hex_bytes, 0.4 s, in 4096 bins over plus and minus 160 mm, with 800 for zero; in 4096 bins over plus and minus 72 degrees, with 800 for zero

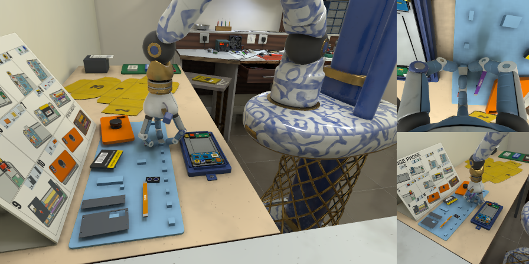R -86 350 583, -1 100 0, -98 -1 21, 25, tips 0 -20 133, 18 10 133, -18 10 133. Base. Camera 360, 2 47 88, 100 -5 0

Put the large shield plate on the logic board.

800800800800800800E3B80082D7FD7D57E880482C7E4806800800800
